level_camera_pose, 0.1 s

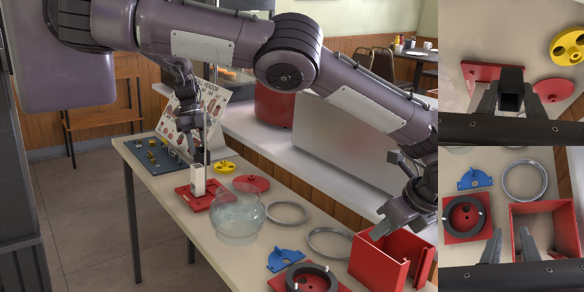R 344 465 649, -24 88 41, 86 0 51, 25. L -61 509 1162, 22 91 -35, 85 0 53, 35. Base. Camera 618, 1 39 92, 100 -1 0
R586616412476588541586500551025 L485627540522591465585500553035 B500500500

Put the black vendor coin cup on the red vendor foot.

L492626530522591465585500552000
